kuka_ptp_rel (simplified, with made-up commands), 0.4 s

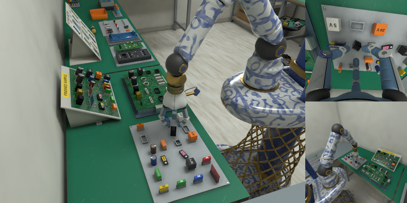R joints -13 31 6 112 -5 37 -52, 469 137 70, 0 1 -100, 27 96 1, 36, tips 0 -26 147, 22 13 147, -22 13 147. Torso joints 535. Base. Camera 631 792 697, -10 -78 -62, -99 14 -2

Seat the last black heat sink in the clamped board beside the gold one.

PTP_REL {A1 -0.21, A2 0.52, A3 -0.02, A4 0.03, A5 -0.12, A6 -0.55, A7 0.28}
GRIP(36.2)
